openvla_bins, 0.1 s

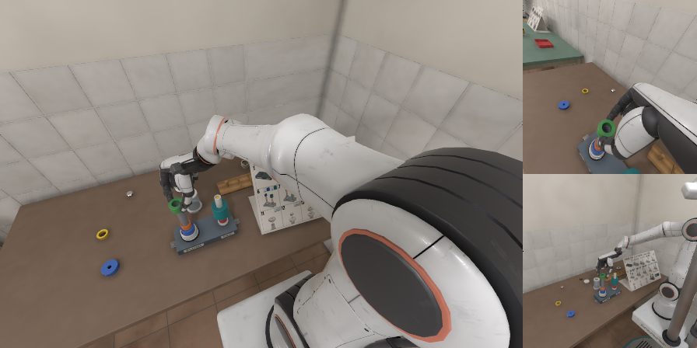R -256 85 641, -21 85 48, -79 -43 43, 21, tips 20 38 177, 22 97 178, 9 64 89, -14 61 79, -31 59 72. Base. Camera 737, 0 -70 -71

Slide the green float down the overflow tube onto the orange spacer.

128 135 135 128 128 128 12 128 128 128 128 128 128 128 128 128 128 128 128 128 128 128 128 128 128
